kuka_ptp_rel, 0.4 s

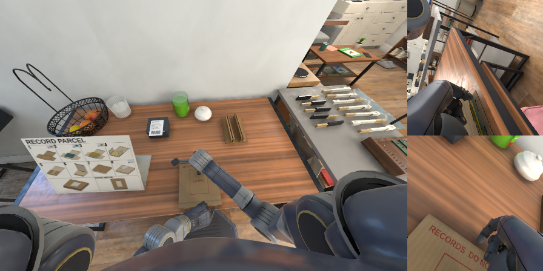R joints -2 7 -43 95 -13 -83 45, 377 -2 28, -21 0 -98, 98 -2 -21, 42, tips 15 7 119, 15 86 120, 6 43 74, -10 40 66, -22 39 59. L joints -16 -51 -22 120 14 -33 -85, 170 1 42, 47 -2 -88, 2 100 -1, 71, tips 15 12 123, 16 -105 124, 6 -44 74, -10 -40 67, -21 -39 60. Torso joints 585. Base. Camera 102 -6 711, 57 -5 -82, -9 -100 0

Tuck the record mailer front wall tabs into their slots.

R: PTP_REL {A1 0.04, A2 -0.24, A3 0.00, A4 0.04, A5 -0.14, A6 0.14, A7 -0.02}
R: GRIP(42.0)
L: PTP_REL {A1 1.83, A2 3.32, A3 0.24, A4 1.44, A5 1.16, A6 -9.23, A7 2.67}
L: GRIP(70.1)
L: SET_index({index_x -1.1, index_y 0.7, index_z -0.2})
